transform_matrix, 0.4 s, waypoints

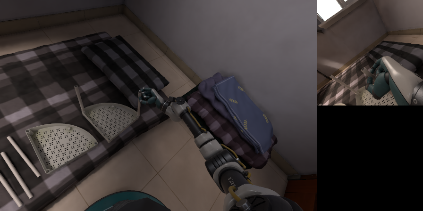R 612 -351 387, 46 82 -34, 87 -49 -1, 0, tips 17 36 105, 18 58 107, 6 45 63, -10 42 57, -20 38 54. Base. Head -36 35. Camera 299 -56 1021, 29 -49 -82, -51 -81 29
matrix: 0.181 0.871 0.457 0.612 0.294 -0.492 0.820 -0.351 0.939 -0.014 -0.345 0.387; gripper: 0.000; thumb: 0.017 0.036 0.105; index: 0.018 0.058 0.107; middle: 0.006 0.045 0.063; ring: -0.010 0.042 0.057; little: -0.020 0.038 0.054
base: 0.000 0.000 0.000
head: -0.635 0.604

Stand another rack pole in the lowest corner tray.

matrix: 0.125 0.874 0.469 0.598 0.189 -0.485 0.854 -0.376 0.974 -0.018 -0.226 0.388; thumb: 0.020 0.053 0.096; index: 0.021 0.041 0.097; ring: -0.010 0.042 0.056; little: -0.020 0.039 0.054
